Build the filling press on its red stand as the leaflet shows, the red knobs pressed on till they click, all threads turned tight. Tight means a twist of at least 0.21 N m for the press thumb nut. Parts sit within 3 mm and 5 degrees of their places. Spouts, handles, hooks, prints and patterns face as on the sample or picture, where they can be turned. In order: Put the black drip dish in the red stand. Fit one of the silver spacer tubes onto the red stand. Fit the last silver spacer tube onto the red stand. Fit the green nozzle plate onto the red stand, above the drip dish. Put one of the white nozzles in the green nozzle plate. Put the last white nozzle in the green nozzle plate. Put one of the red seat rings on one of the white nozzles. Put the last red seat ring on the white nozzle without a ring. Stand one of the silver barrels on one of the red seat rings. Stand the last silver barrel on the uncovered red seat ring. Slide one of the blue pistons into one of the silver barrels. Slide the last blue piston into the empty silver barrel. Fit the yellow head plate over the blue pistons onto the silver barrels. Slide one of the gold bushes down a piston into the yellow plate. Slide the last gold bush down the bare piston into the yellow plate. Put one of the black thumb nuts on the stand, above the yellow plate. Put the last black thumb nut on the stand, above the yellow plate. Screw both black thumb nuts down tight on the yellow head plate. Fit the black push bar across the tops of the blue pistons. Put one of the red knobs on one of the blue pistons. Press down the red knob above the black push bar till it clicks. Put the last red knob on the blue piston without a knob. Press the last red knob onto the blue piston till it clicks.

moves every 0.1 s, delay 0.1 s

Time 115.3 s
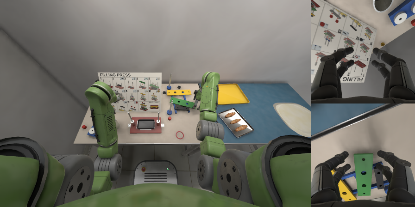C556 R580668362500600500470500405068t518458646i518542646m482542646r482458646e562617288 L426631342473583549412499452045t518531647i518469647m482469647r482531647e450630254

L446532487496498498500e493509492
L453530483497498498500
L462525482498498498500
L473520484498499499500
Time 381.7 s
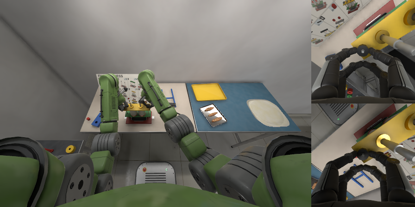C556 R490660355501600500415501553023t519480647i518519647m482506642r482495642e526607288 L441660348501600500580499441023t519519646i518479646m482494642r482506642e449620274

R502499499500507500500 L500499500500507500500
R503499498501514500500 L499499500500514500500
R503500497501518500500 L499499501500518500500
R503499497500518501500 L499499501500518500500
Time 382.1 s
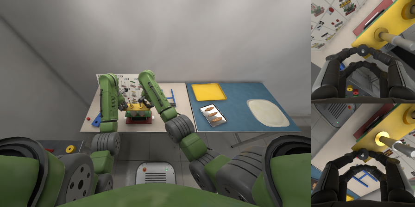C556 R490660355501600500426500567022t518481647i518519647m482506642r482495642e527606287 L440660348501600500569499427023t519519646i518480646m482494642r482506642e449619275

R503499497500518501500t500519493i500474489m500490496r500510496 L499499501501518500500t499488496i500519493m500504499r500497499
R503499497500518500500t500517493i500476490m500492497r500508497 L500499501501518500500t499492498i500513496m500497501r500503501
R502499497500518500500t500519493i500474489m500490496r500510496 L500499501500518500500
R502500496500518500500t500520492i500472488m500488494r500511494 L500499501500518500500t500491497i500514495m500499500r500501500
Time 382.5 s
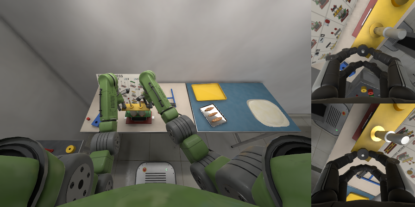C556 R491660354500600500446500584022t518481647i518519647m482506642r482495642e528605286 L440660349501600500547500412024t518519646i518479647m482492643r482508643e448618275

R502499496500518500500i500473488m500489494 L500499501500517500500t500489496i500517494m500503499r500497499
R502499496500518500500t501519492i500474489m500490495r500510495 L500499502500517500500t500487495i500520492m500506497r500494497
R502499496500517500500t501518493i500475490m500491496r500509496 L500499502500518500500t500485494i500522491m500508496r500492496
R502499496500517500500 L500499501501518500500t500487495i500519493m500505498r500495498
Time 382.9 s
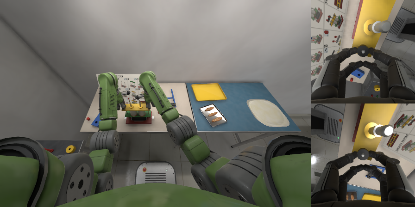C556 R491660353500600500470500596022t518481647i518519647m482506642r482495642e528604285 L439660350501600499522499402022t519519646i518480646m482494642r482506642e448617276

R502500496500518500500 L501499501501518500500t500492497i500512496m500498501r500502501
R501499496500517500500t501516493i500477490m500493496r500507496 L501499502500517501500
R501499497500511500500t501516494i500478491m500493497r500507497 L501499501500510501500t499490497i500515495m500501500r500499500
Rt501515494m500494497r500506497 Lt499488496i500517494m500505498r500496498
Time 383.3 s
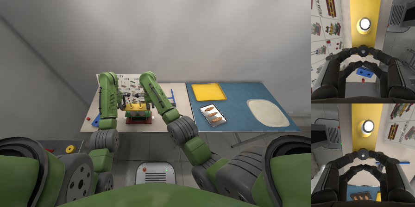C556 R492660352500600500492500600021t518481647i518519647m482506642r482494642e528603284 L439660351500600500500500400023t519519646i518480646m482492643r482508643e448616277

Rm500493497 Lt499489496i500514495m500502499r500498499
Lt500487495i500517493m500504498r500496498
L500499499500502500500t500485494i500521492m500507497r500493497
L501499500500508500500t500483493i500523490m500509495r500490495
L501499501500514500500t499482492i500526489m500511494r500488494
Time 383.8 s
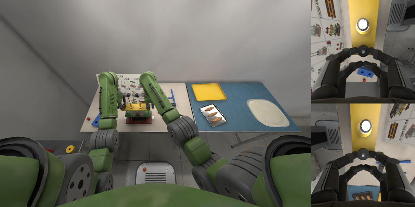C556 R492660352500600500493500600021t518481647i518519647m482506642r482494643e528603284 L439660352500600500497500400022t519519646i518481646m482494642r482506642e448615277

L501499501500517500500
Ri499477491 L501499502501518500500
Ri499477491 L501499502501518500500
Ri499477491 L502499502500518500500
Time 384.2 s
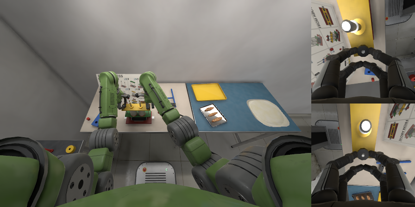C556 R492660352500600500493500600021t518481647i518519647m482506642r482494643e528603284 L439660353500600500472500404022t519519646i518481646m482495641r482506642e448614278

Ri499477491 L502499502500518500500
Ri498477491 L502499501500518500500
Ri498478491 L502499501500518500500
Ri498478491 L502499502500518500500
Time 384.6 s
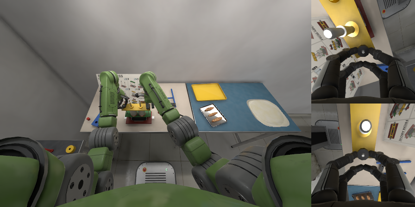C556 R492660352500600500493500600021t518481647i518519647m482506642r482494643e528603284 L440660354500600499448500415022t519519646i518481646m482495641r482506642e448613279

Ri498478491 L503499501501518500500
Ri498477491 L503499501501518500500
Ri498477491 L503499501500518500500
Ri498477491 L503499501500517500500
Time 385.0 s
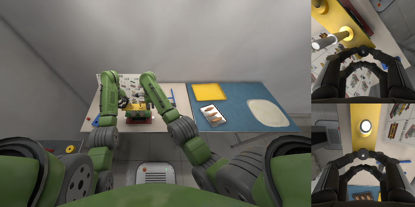C556 R492660352500600500493500600021t518481647i518519647m482506642r482494643e529603284 L441660355500600500427500432022t519519646i518481646m482495641r482506642e449612279

Ri498478491 L502499500500511500500
Ri498478491
Ri498478491
Ri498478491
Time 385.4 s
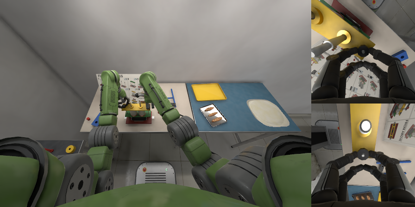C556 R492660352500600500493500600023t518481647i518520647m482507643r482494643e528603284 L441660355500600500419500442023t519520647i518481646m482494642r482506642e449611279

Rt501512496i498483494m500495498r500505498 Lt500486495i500519492m500508496r500492496
Rt500504499i499494498m500498499r500502499 Lt500495499i500507498m500503499r500497499
Rt500499500i500501500m500501500r500499500 Lt500501500i500499500m500499500r500501500
Rt500499500i500501500m500501500r500499500 L501499499t500501500i500499500m500499500r500501500
Rt500498500i500501500m500502500r500498500 Lt500502500i500498500m500498500r500502500
Rt500498500i500502500m500502500r500498500 L501499499i500498500m500498500r500502500
Rt500495500i500505500m500508501r500492501 Lt499505499i500495500m500492501r500508501
Rt501492499i500508499m500516502r500484502 Lt499508500i500494500m500485503r500515503
Rt501495499i500505499m500516503r500484503 Lt499506500m500484504r500516504
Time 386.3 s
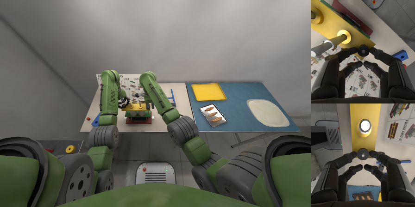C556 R492660352500600500493500600032t518476647i518524647m482512643r482489643e528603284 L441660355501600500419500442032t519524646i518476647m482489643r482512643e449611279

Rm500512502r500487502 Lt500502500i500497500m500487503r500512503
Rm500507502r500493502 Lr500507502
Rr500496501 Lm500496501r500504501
hold
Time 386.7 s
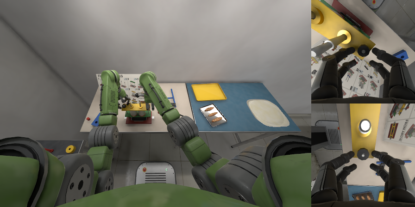C556 R492660352500600500493500600039t518472646i518528646m482527646r482473646e528603284 L441660355501600500419500442039t518528646i518473647m482474646r482526646e449611279

hold
L499499498500488500500i500501500m500501500r500498500
L498499496500475500500t500495499i500509498m500509498r500491498e499503499
L497499494500462500500t500499500i500502500m500502500r500498500e499503496
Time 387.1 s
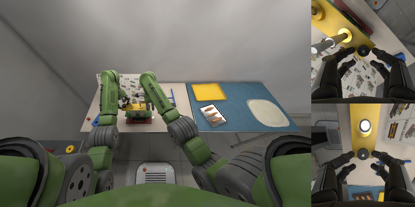C556 R492660352500600500493500600039t518472646i518528646m482527647r482473646e528603284 L440660355501600500430500428037t518527646i518474646m482475646r482525646e448612279

L497500492500451500500t500496500i500506499m500506499r500494499
L498499491500446500500t500500501i500497501m500497501r500503501
L499499491500445500500
L501499491500445500500
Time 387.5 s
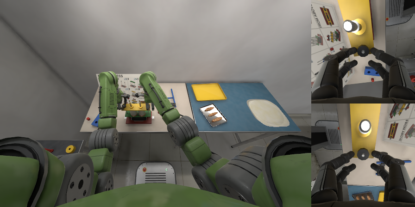C556 R492660352500600500493500600039t518472646i518528646m482527647r482473646e528603284 L439660351501600500501500400033t518525647i518476646m482476646r482523646e448616277

L503500491499447500500r500502500
L503500492499457500500
L503499495500469501500t500497500i500503500m500503500r500497500
L502499497500483500500t500491500i500508500m500508500r500493500
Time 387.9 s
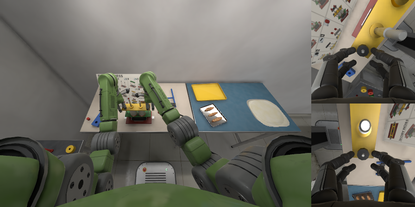C556 R492660352500600500493500600039t518472646i518528646m482527647r482473646e528603284 L440660349500600500561500421034t518525647i518475647m482475647r482525647e449620275

Lt500498499i500503499m500503499r500498499
L501499499500500500500t500492498i500511497m500511497r500489497
Lt500487495i500520493m500519493r500481493
Lt500482493i500526489m500524490r500475490
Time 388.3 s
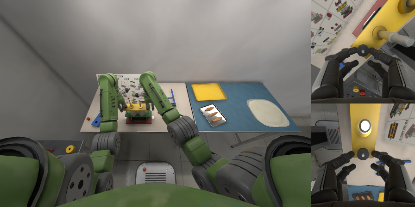C556 R492660352500600500493500600039t518472646i518528646m482527647r482473646e529603284 L440660349501600500565499424023t518519646i518480646m482487644r482513644e449621275

Lr500482492
Lt500481493i500527489m500512495r500488495
hold
Lt500482493
hold
L501499499500501500500
L500499500500507500500
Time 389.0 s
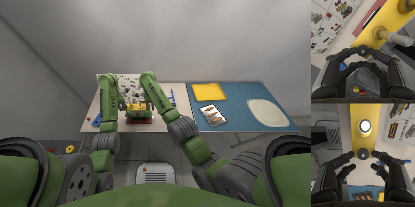C556 R492660352500600500493500600039t518472646i518528646m482527647r482473646e528603284 L440660349501600500565499424022t518518646i518480646m482495642r482506642e449620275

L500499501500514500500
L500499501500517500500
L500499501500517500500
Re500501501 L500499501501517500500e500493501
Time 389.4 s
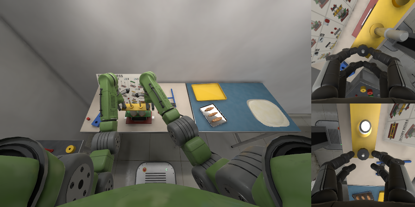C556 R492660352500600500493500600039t518472646i518528646m482527647r482473646e529603284 L440660349501600500548499412021t519518646i518480646m482495642r482506642e448619276

L500499501501518500500
L500499502500518500500
L501499502500517500500
L501499500500510500500
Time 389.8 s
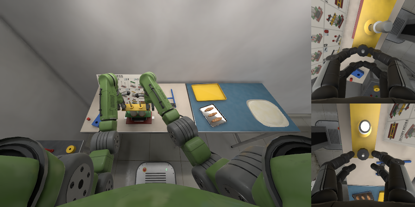C556 R492661352500600500493500600039t518472646i518528646m482527647r482473646e529604284 L439661350501600500524499403021t519518646i518481646m482495642r482506642e448618276

L501499499500504500500
hold
hold
Lt499486495i500521492m500509496r500491496
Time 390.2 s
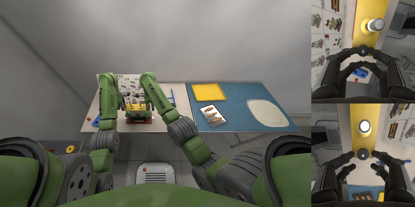C556 R492661352500600500493500600039t518472646i518528646m482527647r482473647e528604284 L439661351501600500518499402022t519518646i518480646m482494642r482506642e448617276

Lt500495499i500508498m500503499r500497499
Lt500501500i500499500m500499500r500501500
Lt500501500i500499500m500499500r500501500
L501499499t500502500i500498500m500498500r500502500
L501499499t500502500i500498500m500498500r500502500
Lt500506500i500495500m500492501r500508501
Lt499508500i500493500m500484503r500515503
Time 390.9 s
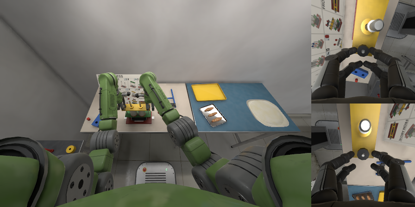C556 R492661352500600500493500600039t518472646i518528646m482527647r482473646e528604284 L439661351501600500518499402028t519522647i518477647m482492642r482509642e448617276

Lt499505499i500495499m500484503r500516503
Lt499502500i500498500m500487503r500512503
Lr500507502
Lm500496501r500504501
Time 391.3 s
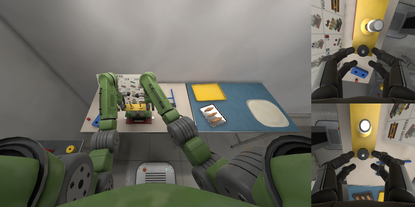C556 R492661352500600500493500600039t518472646i518528646m482527647r482473646e528604284 L439661351501600500518499402040t518528646i518472647m482475646r482525646e448617276

hold
hold
R501500501500489500500t500501500i500498500m500497500r500502500 L501499498500495501500t500498499i500503499m500503499r500497499
R500500502500478500500t500507498i500489497m500489497r500511497 L501499497500490501500t500493498i500510498m500509498r500490498
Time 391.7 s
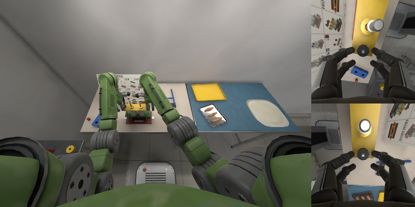C556 R492661352500600500487501599039t518472646i518528646m482527647r482473646e528604285 L439661351500600500521499402039t518527647i518472647m482473646r482527646e448618276

R500499503500474500500t500502500i500497500m500497500r500503500 L501499497500488500500t500498499i500503499m500503499r500497499
R500499502500476500500t500507499i500490498m500490498r500510498 L501499498500490500500t500494499i500509498m500508498r500492498
R500499501501486501500t500511497i500485495m500485495r500515495 L501499498501494500500t500498501i500502501m500501501r500499501
R500499500501495501500t500517494i500476491m500476490r500523491 Lt500493501i500503501m500502501r500498501
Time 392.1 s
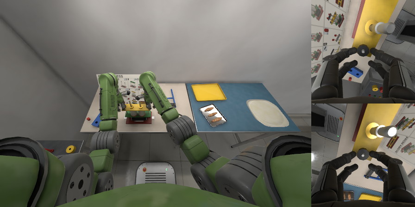C556 R491661354500600500456500590025t518479645i518520645m482516644r482484644e528605286 L439661350500600500534500406026t518522645i518479646m482480645r482519645e448619276

R501499499500499500500 L501499498500499500500t500503501i500497501m500501502r500499502
Rt500517494i500476491m500488495r500512495 Lm500503501r500497501
L501500499m500504501r500496501
Rt500514496i500480493m500494499r500506499 Lt500496499i500505499m500503499r500497499
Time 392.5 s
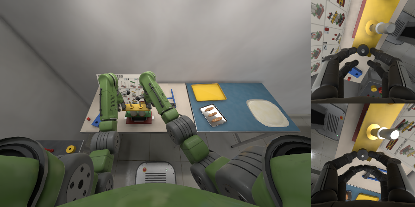C556 R491661354500600500455500590023t519480645i518519645m482505640r482494641e528605286 L439661350500600500535500406031t518524647i518477647m482482647r482518647e448619276

Rt500509498i500488497m500501502r500499502 Lt500488497i500515495m500512495r500488495
Rt500507498i500490497m500504502r500497502 Lt500496500i500504500m500502500r500498500
Rm500503501 Lm500501500r500499500
Lt500494498i500512496m500507498r500493498
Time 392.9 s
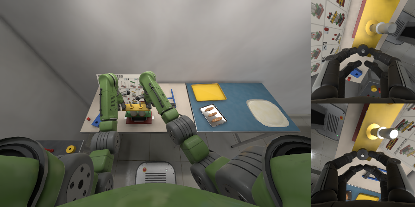C556 R491661354500600500456500590024t519479646i518520646m482508643r482492643e528605286 L439661350500600500535500406025t518520646i518479647m482487645r482512646e448619276

Lt500486495i500522491m500518492r500482492
Lt500483493i500526488m500521489r500479489
Lm500515492r500485492
Lt500482493i500527489m500516492r500484492
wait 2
R502499497500507500500 L501499500500508500500
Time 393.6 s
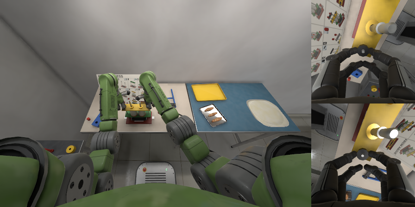C556 R491661354500600500456500590024t519479646i518520646m482509643r482491643e528605286 L439661350500600500535500406022t518519646i518481646m482495643r482505643e448619276

R502499496500515500500 L501499501500515500500
R502500496500518500500 L501499501500517500500
R503500496500517500500t500508498i501487496m500498500r500501500 L501499501500517500500
R503499496500517500500t500510497i501486496m500496499r500503499 L501499502500518500500
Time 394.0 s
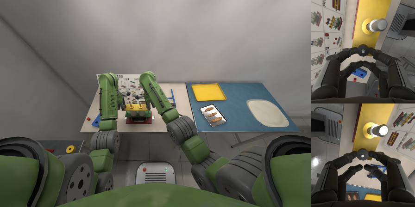C556 R492661353500600500475500597024t519480646i518520646m482509643r482491643e529604285 L439661351501600500515500401022t519518646i518481646m482495643r482505643e448617277

R502499496500517500500t500508498i501488497m500498500r500501500 L502499502501518500500
R501499496501517500500 L502499501501518500500
R501500496501516500500t500509497i501486495m500499499r500502499 L501499501500517500500
R501500497500510500500t500511496i501484494m500496498r500504498 L501499500500510500500
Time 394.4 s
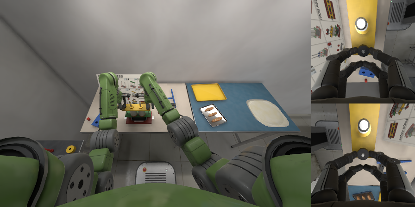C556 R492661352500600500500500600023t518480646i518519646m482507643r482492643e529603283 L439661352501600500489500401022t519519646i518481646m482495643r482505643e448616277

Rt500513496i501481493m500494497r500507497 L501499499500504500500
R501499499500501500500t501514495i500479491m500492496r500509496
Rt501516494i500476490m500490495r500510495
Rt501518493i500474489m500488494r500512494
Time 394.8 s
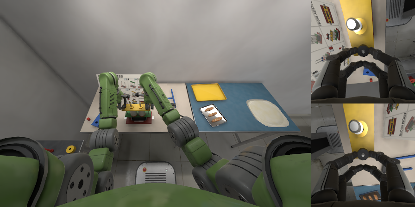C556 R492661351500600500506500600022t518481646i518519646m482506642r482494642e529603284 L439661352501600500484500401022t519519646i518481646m482495643r482505643e448616277

L501499499500502501500
L502499500500508501500
L502499501500515500500
L502499501501518500500
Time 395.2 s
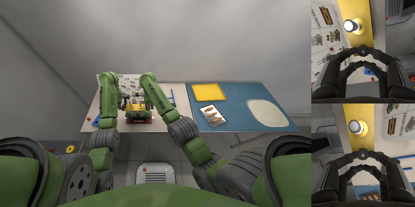C556 R492661351500600500506500600021t518481646i518519646m482505642r482494642e529603284 L439661353500600499473500404022t519519646i518481646m482495643r482505643e448616278

L502499501501518500500
L502499501500518500500i501527488
L502499501500518500500i501527488
L502499501500518500500i501527488
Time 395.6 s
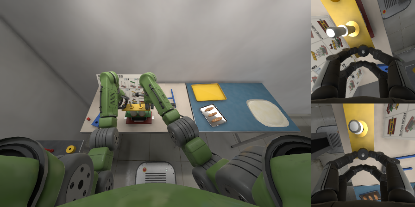C556 R492661351500600500506500600021t518481646i518519646m482505642r482494642e529603284 L440661354500600500449500414022t520519646i518481646m482495643r482505643e448614278

L502499501500517500500i502527488
L502499500500511500500i502527488
Li502527488
Li502527488
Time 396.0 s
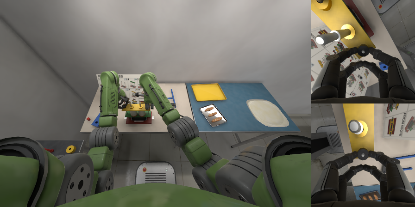C556 R492661351500600500506500600021t518481646i518519646m482505642r482494642e529603284 L440661354500600500437500422022t520519646i518481646m482495643r482505643e448614279

Li502527488
L501499499500502500500i502527488
L502499500500509500500i502527488
L503499500500516500500i503527488
L503499501501518500500i503527488
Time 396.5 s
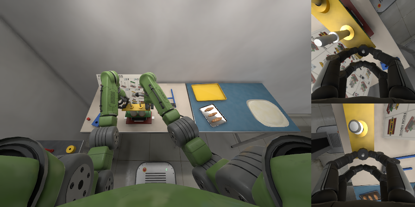C556 R492661351500600500506500600021t518481646i518519646m482505642r482494642e529603284 L441661355501600499429500430022t520519646i518481646m482495643r482505643e448613279

L503499501501519500500i503527488
R501500499 L502499502500519500500i503525489
L501499503500517500500i503523489m500515492
L500499503501511501500t498483493i503522490m500515493r500485492
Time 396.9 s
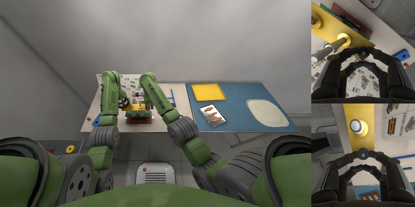C556 R491661352500600500506500600021t518482646i518519646m482505642r482494642e528603284 L442661355501600499413500451020t520519646i518483646m482495643r482505643e449612280

Rt501517493i499474488 Li503522491m500514493
Li504521491r500486493
Ri499474488 Li504521491
Ri499474488 L500500500500500500500i504521491
Ri499474488 Li504521491
Ri499474488 Li504521491
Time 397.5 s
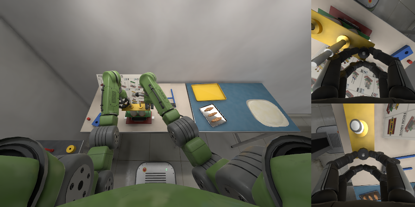C556 R492661352500600500506500600021t518482646i518519646m482505642r482494642e528603285 L442661355501600499411500454019t519519646i518483646m482494643r482505643e449612280

Ri499474488 Li504521491
Rt500514494i499477490m500490495r500510495 Lt499486494i503518493m500512494r500488494
Rt500506498i499490497m500496498r500504498 Lt499494498i502508498m500505498r500495498
Rt500499500i500500501m500501500r500499500 Lt500501500i500499500m500499500r500501500
Ri500501500m500502500r500498500 Lt500501500m500498500r500502500
Rt500499500i500502500m500502500r500498500 Lt500501500i500498500m500498500r500502500
Rt500498500i500502499m500502500r500498500 Lt500501500i500498500m500498500r500502500
Rt500496500i500504500m500505501r500495501 Lt499504500i500496500m500495500r500505500
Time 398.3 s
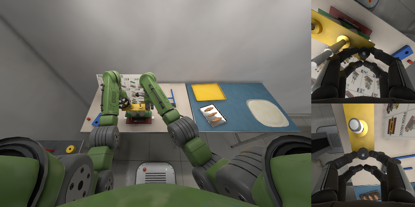C556 R492661352500600500506500600027t518479646i518522647m482508642r482492642e529603284 L442661355500600499411500454025t520522647i518481646m482492643r482508644e449612280

Rt501491500i500507500m500515503r500486503 Lt499509500i500491500m500484502r500516502
Rt501493500i500505500m500516503r500484503 Lt498510499m500483502r500517502
Rt500497500m500514503r500486503 Lt499505500m500486503r500514503
Rm500508502 Lt500499500r500508501
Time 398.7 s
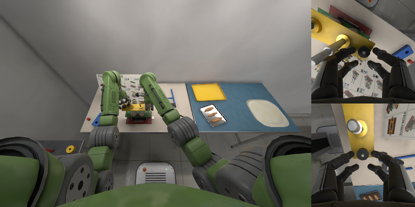C556 R492661351500600500506500600040t519471646i518528647m482523645r482477645e529603283 L442661355500600499411500454043t518532646i518473646m482476646r482524646e449612279

Rt500501500m500505501r500496501 Lt500496500m500496501r500504501
Rr500498501 Lt500497500
hold
Rr500499500
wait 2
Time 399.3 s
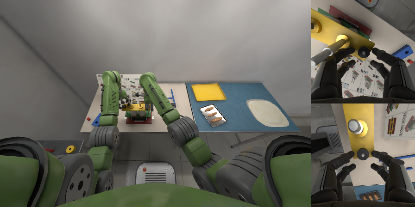C556 R492661351500600500506500600039t519472647i518528647m482528646r482473646e529603284 L442661355500600499411500454040t518528646i518472646m482472647r482527647e449612279

R503489498 L500487500
R508481499 L498474501501501500500
R523493502500501501500 L493468500503504501500
R540512506 L486470497506506503500t500498500i500502500m500502500r500499500
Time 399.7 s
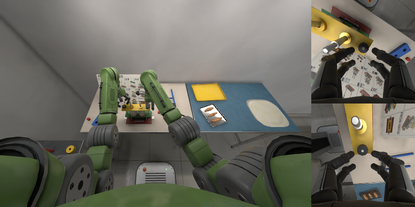C556 R496657352500600500507500600039t519472647i518528647m482528646r482472646e531602283 L441653355500600501410501456040t518528646i518472646m482472647r482527647e449608279

R548524511500501501500 L472471492509510504500t500496500i500505500m500506499r500494499
R549529515e511508502 L459473486511513504500t500499500i500501500m500502500r500499500e490506481
R546533517500500501500 L452475480511513504500t500496499i500506499m500507498r500493498
R543535519 L450476476511511504500t500501500i500499500m500498500r500502500
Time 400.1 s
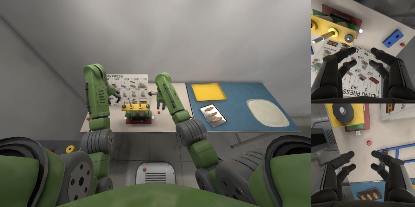C556 R516669359498600499508501600039t519472647i518528647m482528646r482472646e539605285 L424640351496598517404501472034t518525646i518475646m482476646r482524646e444608271

R540536520501501500500 L450476475510510503500
R538536519501501499500 L451477474510510503500
R532534517 L453477473510509502500r500502501
R525530513501501499500 L456477473510508502500
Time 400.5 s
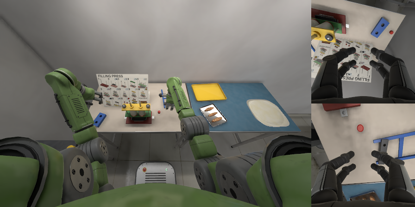C556 R532684367498600499509501600039t519472647i518528647m482528646r482472646e544610292 L403630340497594534401501487035t518526646i518474646m482474646r482526646e440608262

R518524508502501498500 L461478477510507502500
R511517504 L467481481509506501500
R505509502501500499500 L475485487508505501500
L483490492507504501500
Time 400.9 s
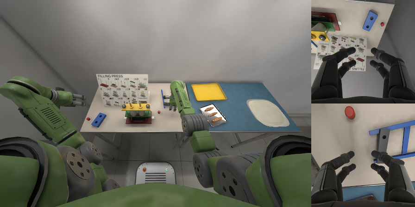C556 R538692370500600500510500600039t519472647i518528647m482528646r482472646e546613295 L388622333499588547400501497035t518526646i518474646m482474646r482526647e435608258

L492495496
L499498498501501500500
hold
hold
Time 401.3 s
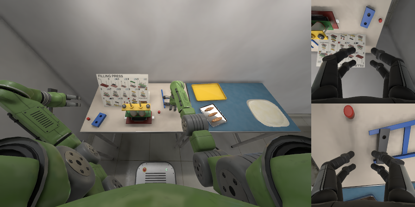C556 R538693370500600500510500600039t519472647i518528647m482528646r482472646e546613295 L386620332500587550400501500035t518526646i518474646m482474646r482526647e434608258

L501499499
hold
B503500500
B513501499
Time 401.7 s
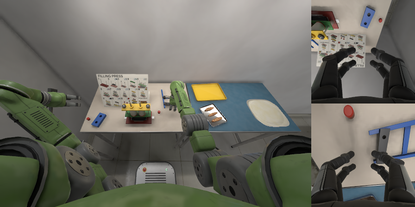C556 R538692370500600500510500600039t519472647i518528647m482528646r482472646e546613295 L386620332500587550400501500035t518526646i518474646m482474646r482526647e434608258

B525501499
B532502498
B530502498
B521501499
